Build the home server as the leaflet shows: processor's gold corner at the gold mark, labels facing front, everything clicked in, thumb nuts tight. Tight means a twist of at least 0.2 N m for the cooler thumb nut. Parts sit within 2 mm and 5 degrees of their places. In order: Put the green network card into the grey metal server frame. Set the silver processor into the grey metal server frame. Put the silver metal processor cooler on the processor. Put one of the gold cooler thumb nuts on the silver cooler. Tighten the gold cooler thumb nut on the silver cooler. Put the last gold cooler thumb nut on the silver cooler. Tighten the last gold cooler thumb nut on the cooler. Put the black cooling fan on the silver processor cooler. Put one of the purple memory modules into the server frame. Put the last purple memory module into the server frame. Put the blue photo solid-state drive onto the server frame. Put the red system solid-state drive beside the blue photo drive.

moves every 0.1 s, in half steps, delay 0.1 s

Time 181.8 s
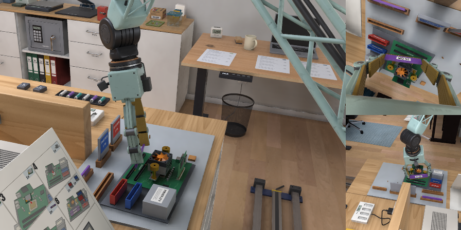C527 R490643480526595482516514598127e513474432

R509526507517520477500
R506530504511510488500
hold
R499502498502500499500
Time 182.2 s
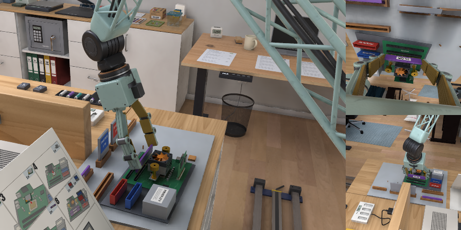C527 R492648482537592488531501595127e507479433

hold
hold
R500504500
R500508500501500502500
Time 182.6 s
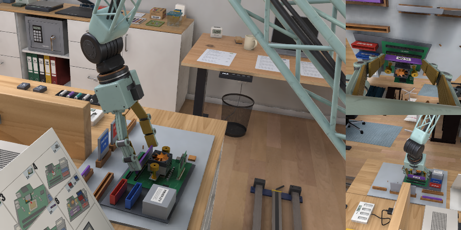C527 R492648481537592488530500595127e507479432

R500514500
R502518499
R502522499
R502522499
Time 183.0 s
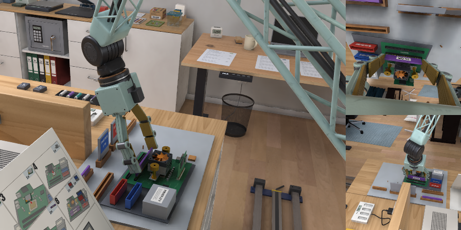C527 R492650482536592488530500595127e506480433

hold
R502520499
hold
hold
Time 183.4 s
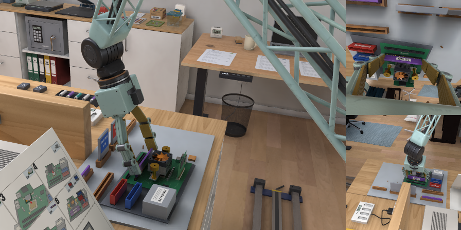C527 R492651482536592488530500595127e506481434

R500506500
R500498500
R500496500
hold
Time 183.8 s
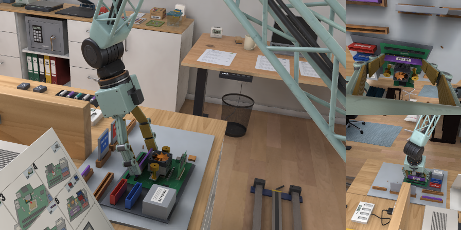C527 R492651481536592488530500595127e506480434

hold
R498496501500500500514
hold
hold
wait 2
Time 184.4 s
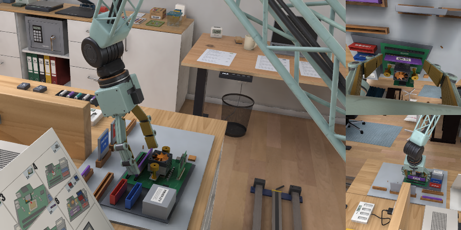C527 R492651482536592488530500595141e506480433

hold
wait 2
R496476499499500503500
R491454499496502508503
R490452497490504520500
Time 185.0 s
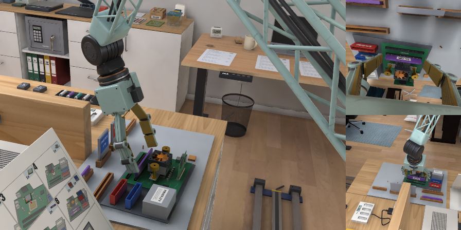C527 R491646481534593487531502595141e508477432

R492470494485508531500
R491478493485508535500
R486478490486508539500
R481484488487508541500
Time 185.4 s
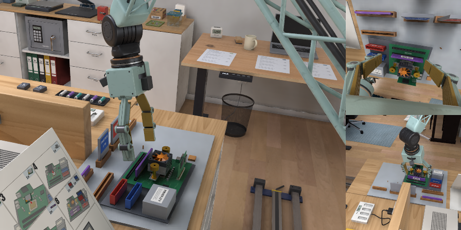C527 R488640480512597478532517593144e520469433

R478490486487508541500
R473496482489508542500
R469498479492508543500
R467498478496508544500
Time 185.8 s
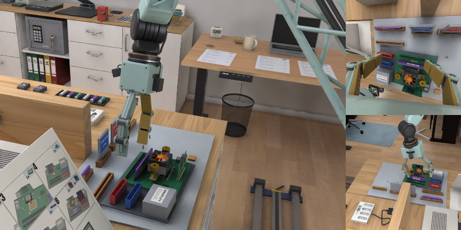C527 R483639476485595472530531590144e530466436

R462498475500510542500
R462498475505510539500
R462498475509510537500
R461498473513510531500
